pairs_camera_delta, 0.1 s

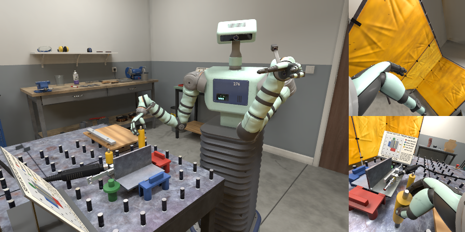R -183 91 1157, 35 92 -17, -78 18 -60, 30, tips 12 17 104, 18 59 105, 3 60 105. L 279 -121 581, -86 22 -46, -50 -19 85, 81, tips 13 10 103, 18 -89 104, 3 -89 105. Base. Camera 1313, -1 -96 -28

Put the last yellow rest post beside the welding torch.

R: position x=+0 y=+11 z=+2 rotation rx=+1.9 ry=-0.1 rz=+0.2 grip=-15 thumb thumb_x=+1 thumb_y=+14 thumb_z=-3 index index_x=-1 index_y=-8 index_z=-2 middle middle_x=+0 middle_y=-6 middle_z=-1 | L: position x=+0 y=+0 z=+0 thumb thumb_x=+0 thumb_y=+0 thumb_z=+0 | base forward=+0 left=+0 turn_left=+0.0
